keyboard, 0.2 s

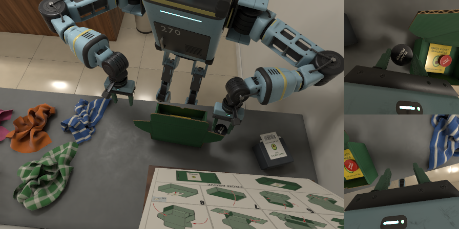R -193 760 436, -4 99 -16, -98 -1 17, 60. L 232 773 315, -7 94 -33, -97 1 25, 54. Base. Camera 896, 3 90 44, 100 -3 0

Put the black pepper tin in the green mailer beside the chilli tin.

L> a47 r1 w5 q3 x6
